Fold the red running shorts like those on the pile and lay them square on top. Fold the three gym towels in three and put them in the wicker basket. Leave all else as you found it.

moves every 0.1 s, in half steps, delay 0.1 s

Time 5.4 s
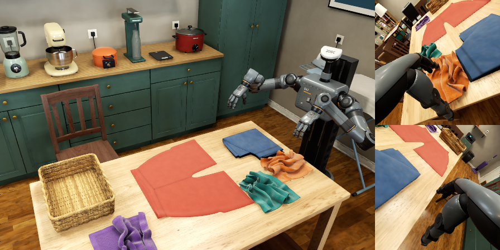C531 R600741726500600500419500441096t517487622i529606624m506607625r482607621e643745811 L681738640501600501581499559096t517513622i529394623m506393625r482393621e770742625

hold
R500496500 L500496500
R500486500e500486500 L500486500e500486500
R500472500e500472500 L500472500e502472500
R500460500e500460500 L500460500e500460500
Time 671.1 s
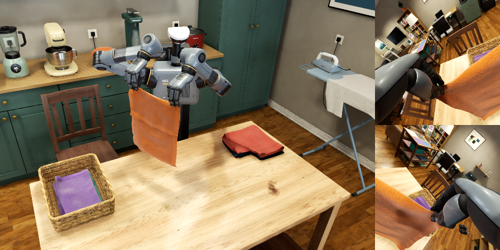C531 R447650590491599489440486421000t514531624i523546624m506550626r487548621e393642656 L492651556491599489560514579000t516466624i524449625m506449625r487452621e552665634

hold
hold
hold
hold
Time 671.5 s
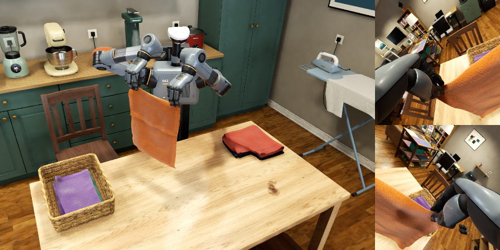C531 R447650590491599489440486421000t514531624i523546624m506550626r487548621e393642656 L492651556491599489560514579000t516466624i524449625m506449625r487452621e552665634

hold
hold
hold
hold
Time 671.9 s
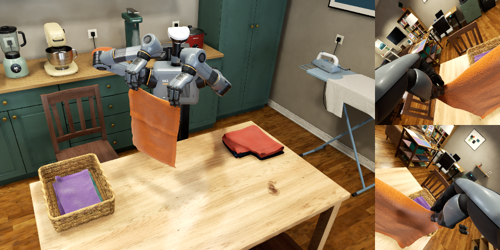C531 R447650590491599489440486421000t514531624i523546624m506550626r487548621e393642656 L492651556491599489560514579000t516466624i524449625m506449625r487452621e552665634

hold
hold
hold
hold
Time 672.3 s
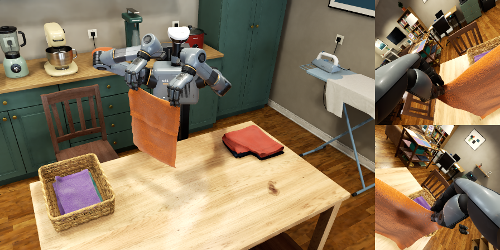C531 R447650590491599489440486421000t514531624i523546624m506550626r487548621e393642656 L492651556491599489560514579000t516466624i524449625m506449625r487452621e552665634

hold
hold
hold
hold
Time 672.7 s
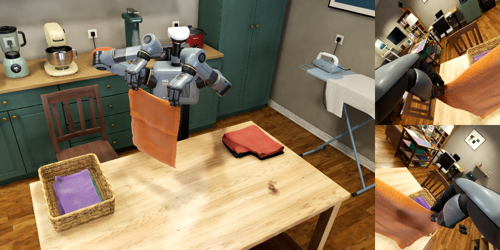C531 R447650590491599489440486421000t514531624i523546624m506550626r487548621e393642656 L492651556491599489560514579000t516466624i524449625m506449625r487452621e552665634

hold
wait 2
B500500499
B500500490
B500500474
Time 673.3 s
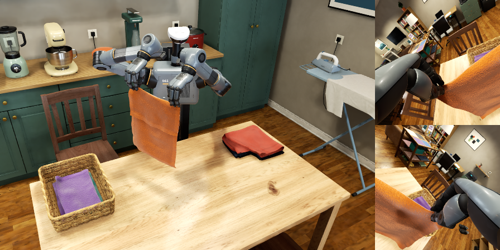C531 R447650590491599489440486421000t514531624i523546624m506550626r487548621e393642656 L492651556491599489560514579000t516466624i524449625m506449625r487452621e552665634

R496500502 B500500456
R492500503 L492500501 B500500443
L490500503 B500500434
B500500429
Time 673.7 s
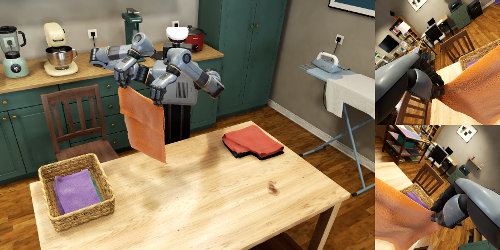C531 R429650597490599491430486430000t514531624i523546624m506550626r487548621e386642667 L469652557490599490570514570000t516466624i524449625m506449625r487452621e542665628

R500498502 L500498502 B500500428
B500500432
B500500438
B500500449
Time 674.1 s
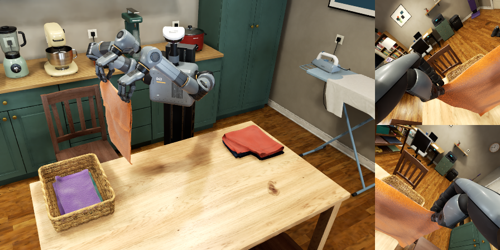C531 R404650613488599493417486446000t514532623i523546623m506550626r487548621e376642690 L435651565488599492583514554000t516466624i524449625m506449625r487452621e521665620

R502500500 B500500462
L506500499 B500500479
R506498497 L508500497 B503500493
R508498497 L509500495 B513500501
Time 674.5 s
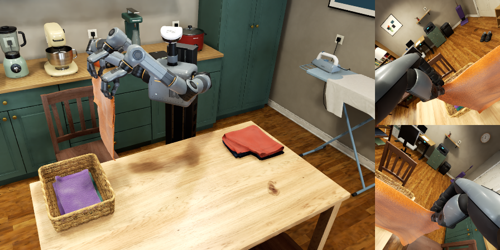C531 R393650622488599494412486454000t513532623i523546623m506550626r487548621e373643705 L419651572488599493588514545000t516466624i524449625m506449625r487452621e508665617

R505500494 L505500494 B528500502
B539500501
B542500500
B535500500
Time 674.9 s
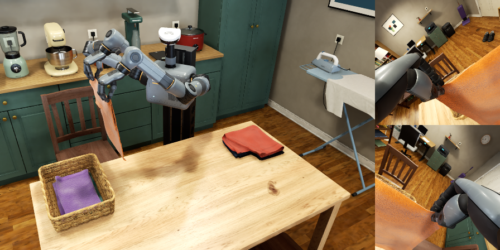C531 R390650610488599494412486454000t513532623i523546623m506550626r487548621e369642695 L416651560487599493588514546000t516466624i524449625m506449625r487452621e505665607

B521500500
hold
hold
hold
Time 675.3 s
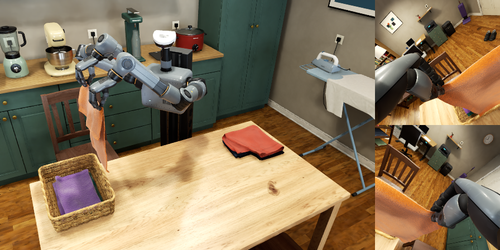C531 R386651599488599495412487454000t513532623i523546623m506550626r487548621e365642685 L412653550488599495588513546000t516466624i524449625m506449625r487452621e501665598

hold
hold
hold
hold
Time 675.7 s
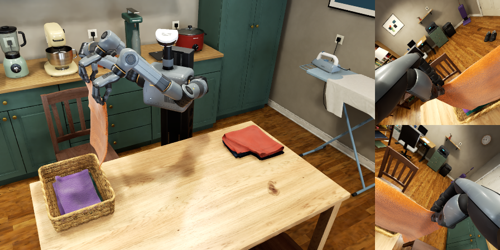C531 R387649604488599493412486454000t513532623i523546623m506550626r487548621e366642686 L413651554487599493588514546000t516466624i524449625m506449625r487452621e501665598

hold
hold
hold
R498502498 L500502498
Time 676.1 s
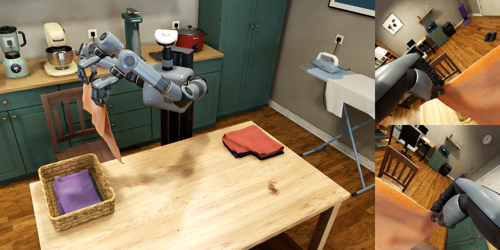C531 R387650603488599494412486454000t513532623i523546623m506550626r487548621e366642685 L413651553487599494588514546000t516466624i524449625m506449625r487452621e501665598

hold
B502500500
B511500500
B526500500
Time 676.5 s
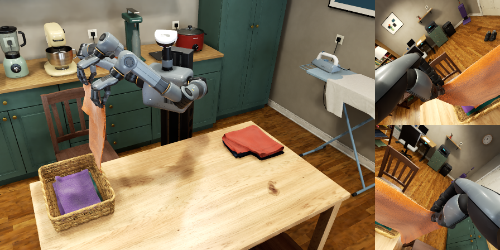C531 R386650602488599494412486454000t513532623i523546623m506550626r487548621e365643685 L413652552487599494588514546000t516466624i524449625m506449625r487452621e501665598

B540500500
B548500501
B551500501
B546500501
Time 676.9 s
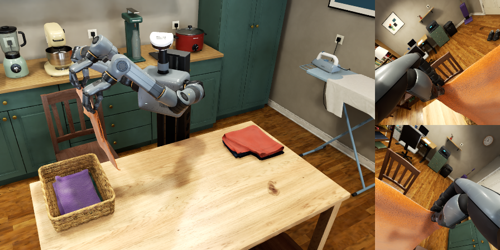C531 R380650585488599494412486454000t513532623i523546623m506550626r487548621e360642671 L407652535487599494588514546000t516466624i524449625m506449625r487452621e496665584

B536500500
B521500500
hold
hold
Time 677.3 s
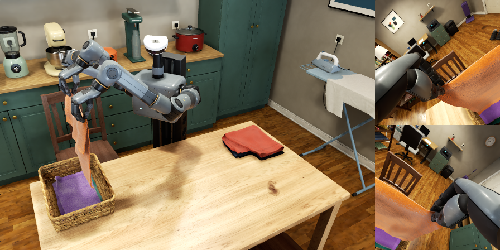C531 R375651572488599494412487454000t513532623i523546623m506550626r487548621e354642656 L402652522488599494588514546000t516466624i524449625m506449625r487452621e490665569

hold
hold
hold
L498502496
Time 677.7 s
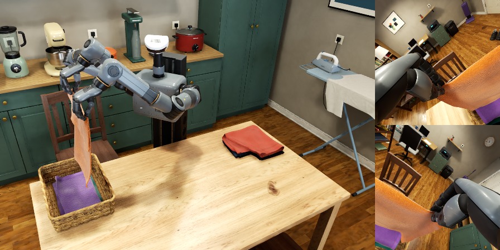C531 R376650574488599494412486454000t513532623i523546623m506550626r487548621e354642656 L402651524487599493588514546000t516466624i524449625m506449625r487452621e490665570

hold
hold
hold
hold
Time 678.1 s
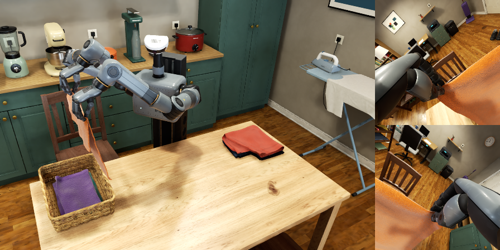C531 R376650574488599494412486454000t513532623i523546623m506550626r487548621e354642656 L402651524487599493588514546000t516466624i524449625m506449625r487452621e490665570

hold
hold
hold
hold
